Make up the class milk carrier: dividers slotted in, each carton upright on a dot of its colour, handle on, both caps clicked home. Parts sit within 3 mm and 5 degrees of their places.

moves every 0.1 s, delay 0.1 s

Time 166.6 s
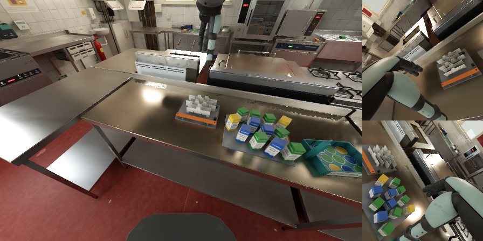C545 R608525310499600500499500600081t513490603i518589604m503590605e620508219 L515524337500600500501500400080t513510603i518411604m503410605e446488283 E500541

hold
E490500
E466500
E438500
E422500
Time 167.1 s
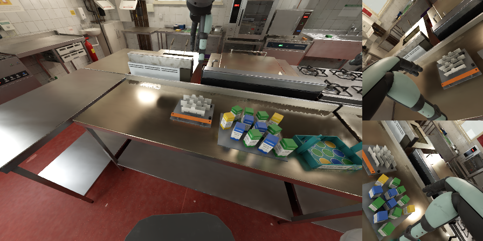C545 R601525318499600500491500600081t513490603i518589604m503590605e620508229 L506524338500600500509500400080t513510603i518411604m503410605e442488279 E495541

E427500
E451500
hold
hold
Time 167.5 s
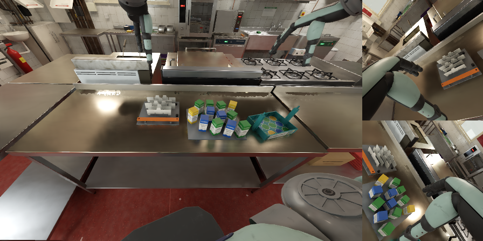C545 R572525343499600500463500593081t513490603i518589604m503590605e615508262 L475524335500600500537500407080t513510603i518411604m503410605e430488260 E479541

hold
hold
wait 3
B504505497
B510513491
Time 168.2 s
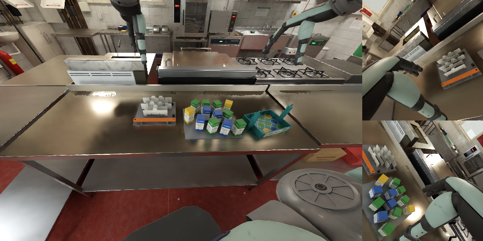C545 R570525344499600500462500592081t513490603i518589604m503590605e615508265 L473524335500600500538500408080t513510603i518411604m503410605e430488259 E478541

R496498499500500499500 B516521484
B523528478
R492497501 B529536473
B534542468
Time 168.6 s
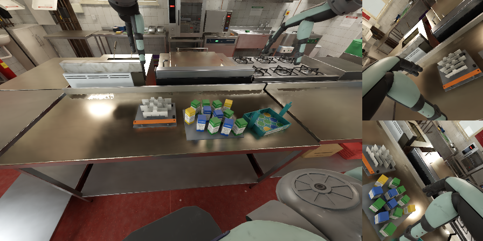C545 R569525344500600500461500592081t513490603i518589604m503590605e612508265 L472524335500600500539501408080t513510603i518411604m503410605e427488260 E478541

B537545465
B540548463
B541550462
B541549462
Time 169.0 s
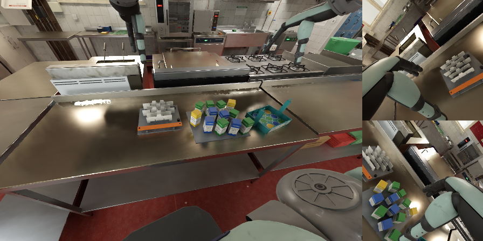C545 R570525344500600500462500592081t513490603i518589604m503590605e614508265 L473524335500600500539500408080t513510603i518411604m503410605e430488260 E478541

B539547463
B537545465
B533541469
B528534474
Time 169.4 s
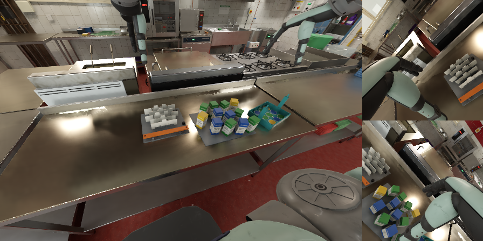C545 R570525344500600500462500592081t513490603i518589604m503590605e615508265 L474524335500600500539500408080t513510603i518411604m503410605e431488259 E478541

B522527479
B515520485
B508511492
hold
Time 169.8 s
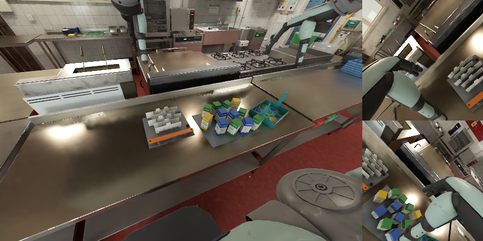C545 R571525344500600500462500592081t513490603i518589604m503590605e616508263 L474524335500600500538500408080t513510603i518411604m503410605e432488258 E478541

hold
hold
hold
hold
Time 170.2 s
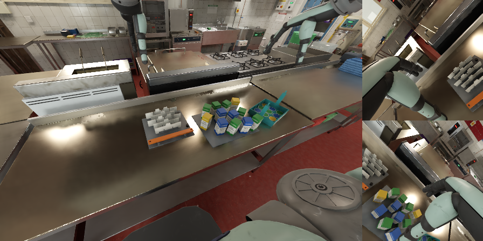C545 R570525344500600500462500592081t513490603i518589604m503590605e614508265 L474524335500600500538500408080t513510603i518411604m503410605e430488259 E478541

hold
hold
hold
hold
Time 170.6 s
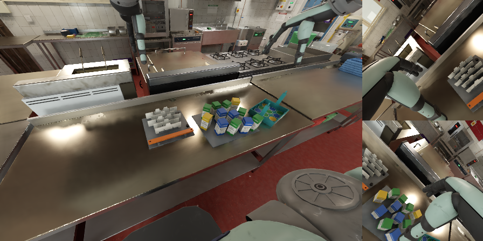C545 R570525344500600500461500592081t513490603i518589604m503590605e615508264 L473524335500600500539500408080t513510603i518411604m503410605e430488259 E478541

hold
hold
Re504507506
Re506511510
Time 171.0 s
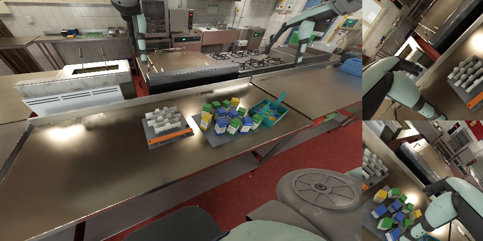C545 R570525344500600500462500592081t513490603i518589604m503590605e614508265 L473524335500600500538500408080t513510603i518411604m503410605e430488259 E478541

R496500500t500504501i500496501m500496500e505510511 L496500497
R491505504t500510501i500490501m500490500e502508513 L489501493500498500500
R483512509t500511501i500488501m500488500 L479503488500496500500
R472519515501500500500t500513500i500488500m500488500 L467507483500495500500
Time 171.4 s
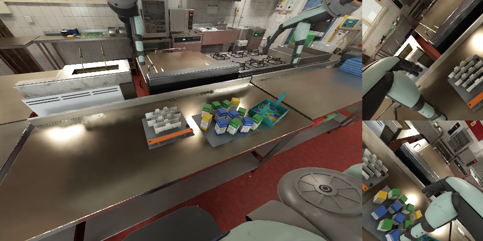C545 R568526345500600500462500592078t513494604i518584605m503585605e616512269 L471525334500600500540500408080t513510603i518411604m503410605e428488258 E478541

R464524520t500511500i500489500m500488500 L458509479500494500500
R462527523t500511500i500489500m500488500 L454510477500493500500
R463528524501500501500t500513500i500489500m500488500 L454510477499493500500
R463528524t500512500i500488500m500488500 L455511477499493500500
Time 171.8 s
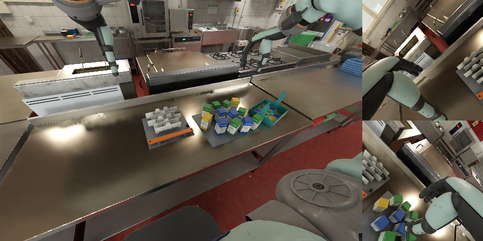C545 R554537354500600500461500592048t513508605i518569606m503570605e615525290 L455529326500600501548501412080t513510603i518411604m503410605e414488250 E478541

R462527522502500500500t500510500i500488500m500488500 L455510476499493500500
R461527521t500509500i500494500m500495500 L454510475500493500500
R461528521t500504500i500495500m500495500 L454510474500492500500
R462528522m500499500 L454510475499492501500
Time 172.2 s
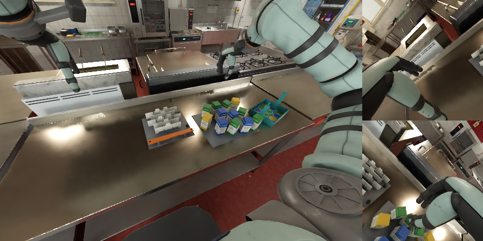C545 R538550365499600502462498592022t513521605i518556606m503557605e605540309 L435534315501600501557501418080t513510603i518411604m503410605e399491237 E478541

R463528523502500501500t500503499i500495499m500497499 L455510477499493501500
R463529523t500501500i500500499m500499500 L455510478499493500500
R463529523t500501500i500501500m500499500 L455510477499493500500
R464529523502500500500 L455511476500493501500
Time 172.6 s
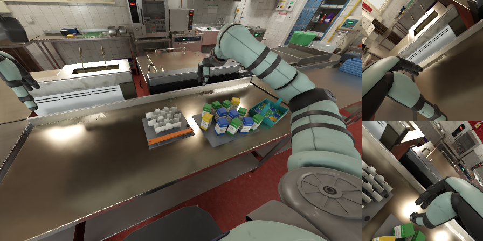C545 R521563375499600503462497592016t513524604i518552605m503554605e591550321 L415539305500600501565500424080t513510603i518411604m503410605e388496224 E478541

R464529523t500501500 L455511476500493501500
R464528523 L455510476500492500500
R464528523 L455510477500493500500
R464529524502500501500 L456510477499493501500
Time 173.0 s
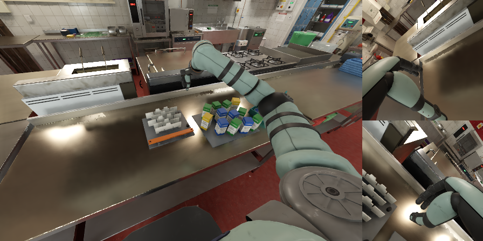C545 R504577386499600504462496592016t513525605i518554606m504554605e574559328 L395545295501600501574500432080t513510603i518411604m503410605e381505210 E478541

R465529524 L456510477499493501500
R466529524 L456510477500493500500
R467531522502500500500 L456510477500492500500
R471535520 L456510477500492501500
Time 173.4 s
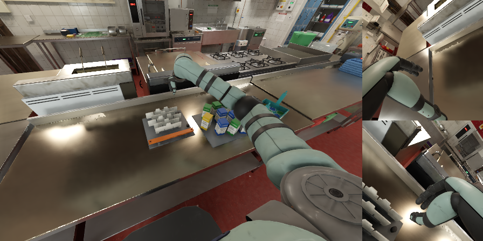C545 R487590397498600504462495592016t513525605i518554606m503554605e556564330 L375550285501600501580500440080t513510603i518411604m503410605e377515197 E478541

R478538516 L457510477500493501500
R487541511 L459509478499494501500
R494540507 L464507481499494501500
R500532504 L474505486500495501500
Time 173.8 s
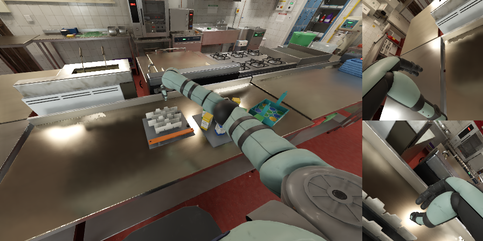C545 R476607404499600505462495592016t513525605i518554606m504554605e540568328 L355555275501600500586500449080t513510603i518411604m503410605e377523188 E478541

R504520502 L485503491500497501500
R504509500 L494500495
L500498498
hold
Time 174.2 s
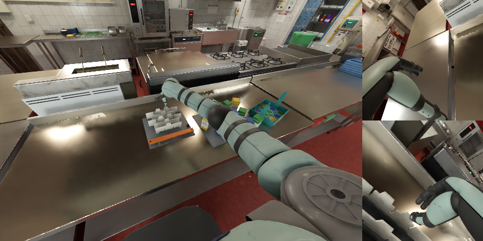C545 R475617405498600506462494592016t513525605i518554606m504554605e536571327 L346557270500600500589500454080t513510603i518411604m503410605e377525185 E478541

hold
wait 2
R503497499 L503497499
R503496498 L503496499
hold
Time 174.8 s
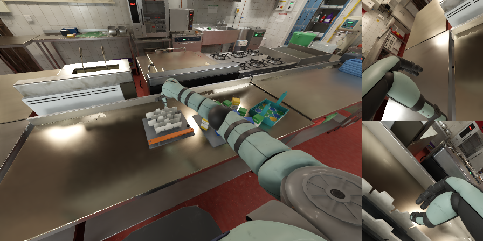C545 R475617405498600506462494592016t513525605i518554606m504554605e537571327 L347557270500600500589500454080t513510603i518411604m503410605e377525185 E478541

R502498499
hold
hold
R502505497501500501500
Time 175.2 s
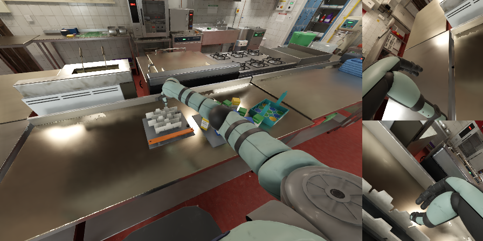C545 R476617405498600506462494592016t513525605i518554606m504554605e537571327 L347557270500600500589500454080t513510603i518411604m503410605e377525185 E478541

R504512495
R504514496500500501500
R502513498
R501508499
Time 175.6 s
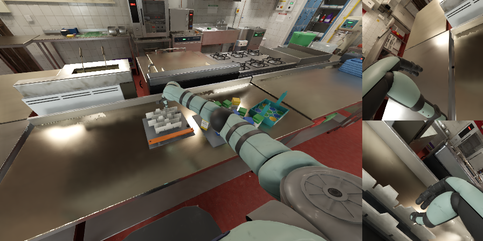C545 R476621404497600507462493592016t513525605i518554606m504554605e539574326 L347557270500600500589500454080t513510603i518411604m503410605e377525185 E478541

hold
hold
hold
Rt500503500i500496500m500497500
Rt500505500i500494500m500495500
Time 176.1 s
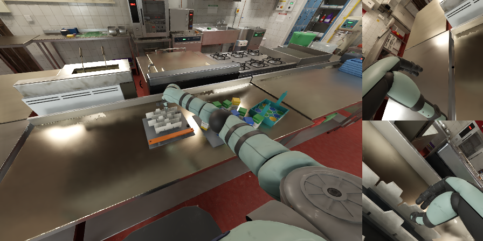C545 R476624404497600507462493592016t513525605i518554606m504554605e538575326 L347557270500600500589500454080t513510603i518411604m503410605e377525185 E478541

Rt500505500i500494500m500495500
Rt500505500i500493500m500495500
Rt500505500i500493500m500495500
Rt500505500m500495500
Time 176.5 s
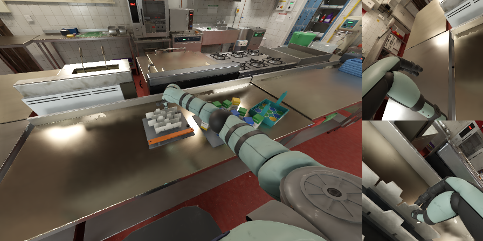C545 R476624404497600507462493592005t513530605i518547606m504549605e538575326 L347557270500600500589500454080t513510603i518411604m503410605e377525185 E478541

Rt500502500i500497499m500495500
Rt500505498i499495498m500499499
Rt501511496i499492497m500499498
Rt502515494i499490496m500498498
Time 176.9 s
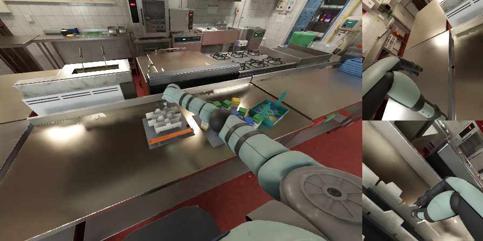C545 R476624404497600507462493592000t513531605i518544606m503544606e538575326 L347557270500600500589500454080t513510603i518411604m503410605e377525185 E478541

Rm500497498
Ri499489496m500496498 L502498499
Ri499492497
hold
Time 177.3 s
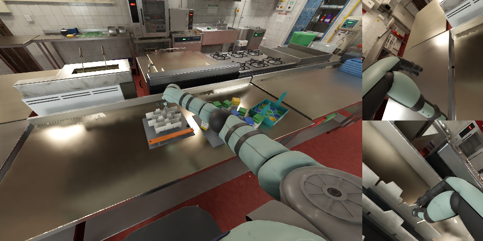C545 R476624404497600507462493592000t513534604i518544606m503545605e538575326 L347557270500600500589500454080t513510603i518411604m503410605e377525185 E478541

hold
hold
hold
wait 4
R501490499
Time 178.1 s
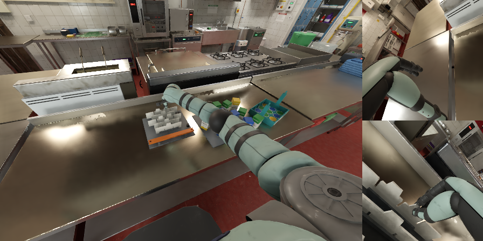C545 R476624404497600507462493592000t513534604i517544606m503545605e538575326 L347557270500600500589500454080t513510603i518411604m503410605e377525185 E478541

R501479499
R502466498
R502456498
R506451499
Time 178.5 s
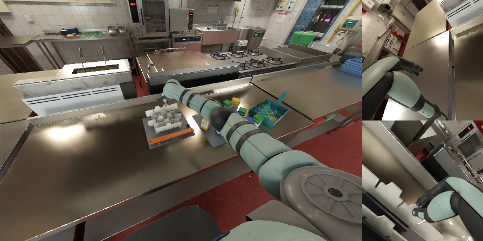C545 R476615404497600507462493592000t513534604i517544606m503545605e540572327 L347557270500600500589500454080t513510603i518411604m503410605e377525185 E478541

R512452499500499500500e513480506
R525461499500498500500e525485505
R539474498500497500500
R548486498500497499500
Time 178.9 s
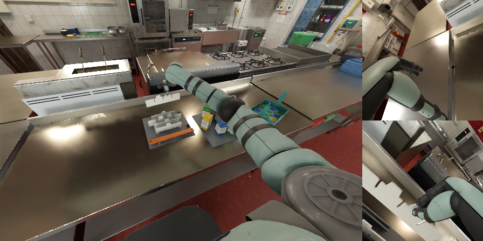C545 R482596404497600507461492592000t513534604i517544606m503545605e548565330 L347557270500600500589500454080t513510603i518411604m503410605e377525185 E478541

R552495498500497499500
R552499498500496500500
R552499498500496500500
R552499498500497499500
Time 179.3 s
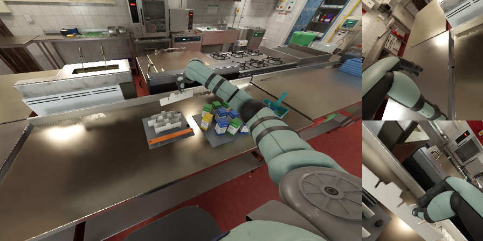C545 R503593403497600508456492589000t513534604i517544606m503545605e567566329 L347557270500600500589500454080t513510603i518411604m503410605e377525185 E478541

R551499498500497499500
R551499498500496499500
R551499498500496499500
R551499498500497500500
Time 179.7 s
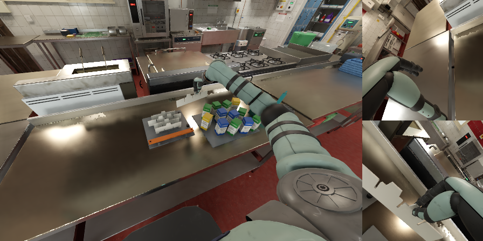C545 R526593403498600508451492587000t513534604i517544606m503545605e584566323 L347557270500600500589500454080t513510603i518411604m503410605e377525185 E478541

R551499498500497500500
R551499498500497499500
R550498498500496499500
R550498498500496499500
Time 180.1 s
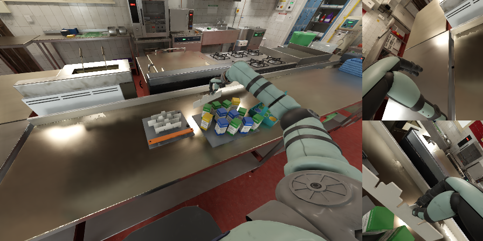C545 R548593403499600509446492584000t513534604i517544606m503545605e596565317 L347557270500600500589500454080t513510603i518411604m503410605e376525185 E478541

R550499498500497499500
R549499497501497499500
R545498497501497499500
R535498498500498499500
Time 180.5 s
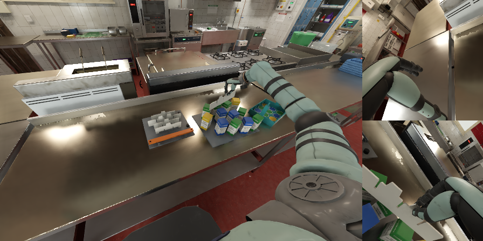C545 R570593403499600509442492581000t513534604i517544606m503545605e603563311 L347557270500600500589500454080t513510603i518411604m503410605e376525186 E478541

R523499499
R511498499500499500500
hold
hold
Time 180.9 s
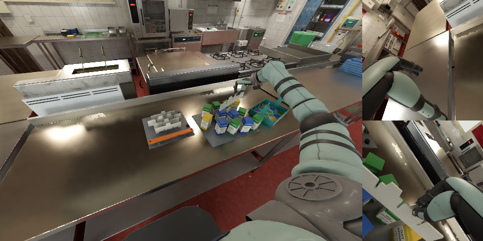C545 R581593403499600510439492579000t513534604i517544606m503545605e604563310 L347557270500600500589500454080t513510603i518411604m503410605e376525186 E478541

hold
hold
hold
hold
R499499498
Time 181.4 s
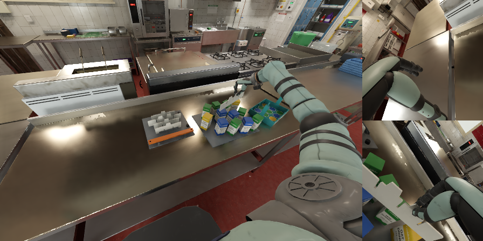C545 R581593403499600510439492579000t513534604i517544606m503545605e604563310 L347557270500600500589500454080t513510603i518411604m503410605e376525186 E478541

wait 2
R500498499
hold
B500497500
B499490500
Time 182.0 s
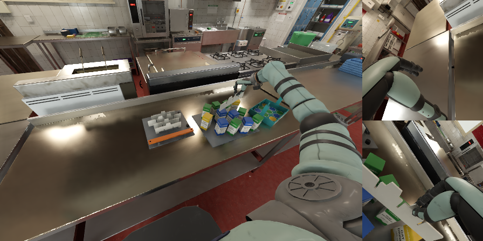C545 R581593403499600509439492579000t513534604i517544606m503545605e605563310 L347557270500600500589500454080t513510603i518411604m503410605e376525186 E478541

B497479500
B496468500
B495458500
B494449500
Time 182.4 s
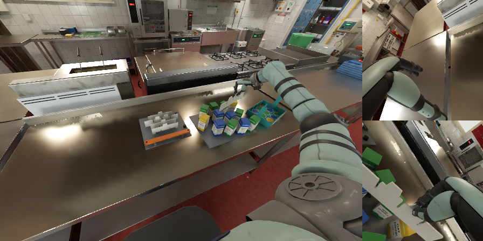C545 R582592403500600510439492579000t513534604i517544606m503545605e607563311 L347558271500600500589500454080t513510603i518411604m503410605e379525186 E478541

B493443500
B493440500
B493437500
B493437500
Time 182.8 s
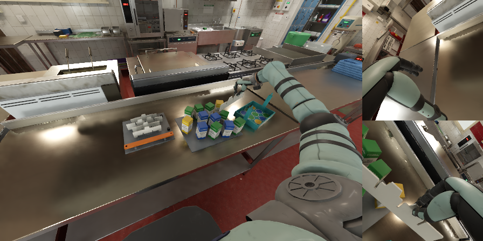C545 R581593403499600509439492579000t513534604i517544606m503545605e604563310 L347557270500600500589500454080t513510603i518411604m503410605e376525186 E478541

B493438500
R500498499 B493442500
B494448500
B495455500
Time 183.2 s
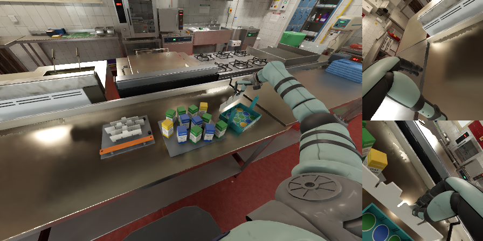C545 R581593402499600509439492579000t513534604i517544606m503545605e604563310 L346557270500600500589500454080t513510603i518411604m503410605e376525185 E478541

B496464500
B497475500
B498486500
hold
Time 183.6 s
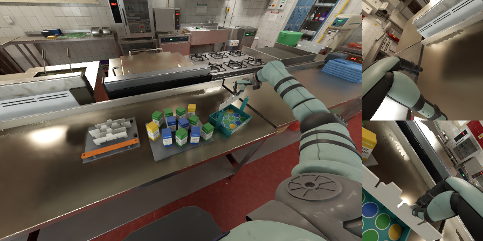C545 R580594402498600509439492579000t513534604i517544606m503545605e602562309 L346556270499600500589500454080t513510603i518411604m503410605e374525185 E478541

hold
hold
hold
R503500499500500500500
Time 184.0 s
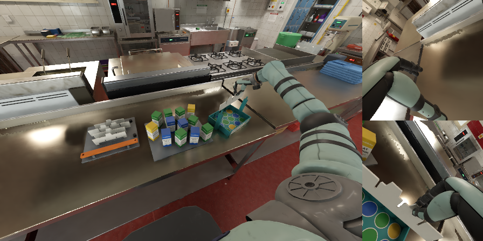C545 R581593403499600510439492579000t513534604i517544606m503545605e605563310 L346557270500600500589500454080t513510603i518411604m503410605e377525186 E478541

hold
hold
hold
hold
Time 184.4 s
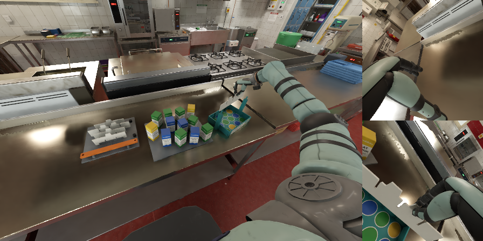C545 R581593402499600509439492579000t513534604i517544606m503545605e604563310 L347557270500600500589500454080t513510603i518411604m503410605e376525185 E478541

R499502498
R500507499
R501510499
R501512499
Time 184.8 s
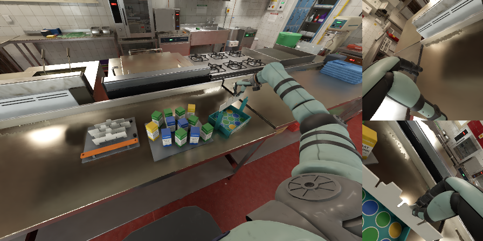C545 R581595402499600510439492579000t513534604i517544606m503545605e605563310 L347557270500600500589500454080t513510603i518411604m503410605e377525186 E478541

R501515498
R501516498
R501515499500500499500
R500512499
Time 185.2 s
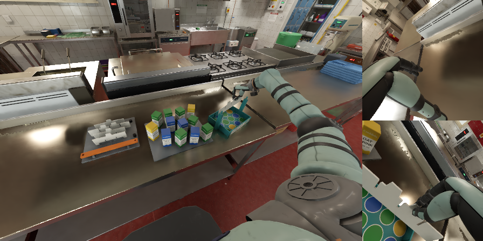C545 R582602402499600509439492579000t513534604i517544606m503545605e604567309 L347557270500600500589500454080t513510603i518411604m503410605e376525186 E478541

R500510498
R501508498
R500504499
hold
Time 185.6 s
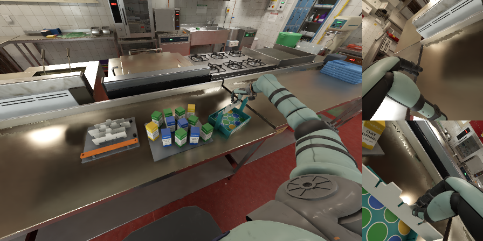C545 R582608402500600509439493579000t513534604i517544606m503545605e604569309 L347557270500600500589500454080t513510603i518411604m503410605e376525186 E478541

R500498499
hold
hold
R500499499500500502500
R500501499501500503500
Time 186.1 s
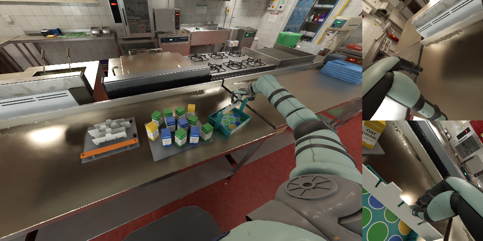C545 R582608402499600509439492579000t513534604i517544606m503545605e604570309 L347557270500600500589500454080t513510603i518411604m503410605e376525186 E478541

R500503499501499504500
R500504499501499505500
R501506500500500504500
R500507499
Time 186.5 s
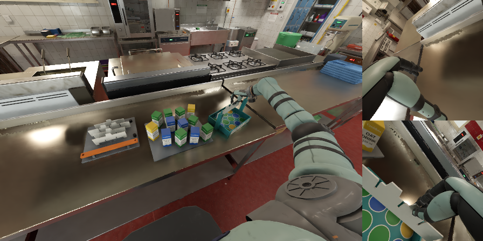C545 R582610403493599510439487578000t513534604i517544606m503545605e603572309 L347557270500600500589500454080t513510603i518411604m503410605e376525186 E478541

R500504499
hold
hold
R500501498501499500500
